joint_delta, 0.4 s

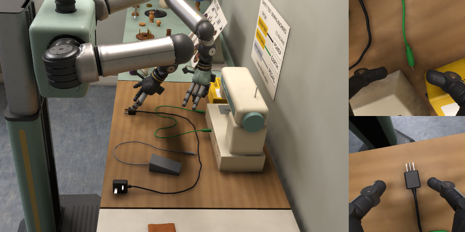R joints 97 -8 -113 92 -53 38 114, 285 141 62, -56 8 -82, 15 99 0, 59, tips 0 -39 145, 23 102 129, 0 37 146, -23 102 129. L joints 106 26 -122 91 -63 17 29, 563 160 67, -4 -4 -100, 58 81 -6, 49, tips 0 34 130, 23 -102 129, 0 -33 132, -23 -102 129. Torso joints 677. Base. Camera 260 -1330 953, 11 83 -54, 99 -9 6

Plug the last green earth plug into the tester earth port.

R495492498486501505496501t500500500i500499500m500500500r500499500 L493500498504505485503501t500500500i500500500m500500500r500500500 B500500500
